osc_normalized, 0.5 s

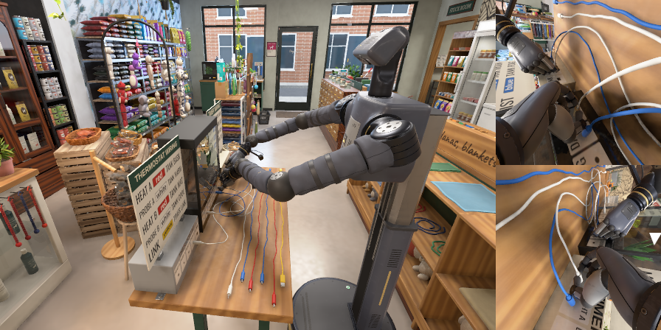R 638 -301 924, 70 -4 -71, 0 100 -6, 1, tips 20 36 106, 19 58 108, 7 45 63, -10 43 56, -22 42 51. L 640 -124 923, 71 10 -70, 1 99 16, 0, tips 20 -37 104, 19 -58 108, 7 -45 63, -10 -43 56, -22 -42 51. Base. Camera 388 901 1526, 10 -91 -41, -99 -11 0

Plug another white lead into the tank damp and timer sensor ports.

[-0.058, 0.018, 0.004, 0.002, 0.016, 0.012, 0.99, -0.005, -0.116, 0.070, -0.018, 0.110, 0.077, 0.000, 0.000, 0.000, 0.000, 0.000, 0.000, 0.000, 0.000, 0.000, -0.058, -0.017, 0.004, 0.000, 0.001, -0.010, 1.00, -0.001, 0.104, 0.060, -0.018, -0.110, 0.081, 0.000, 0.000, 0.000, 0.000, 0.000, 0.000, 0.000, 0.000, 0.000, 0.002, 0.000, 0.001]
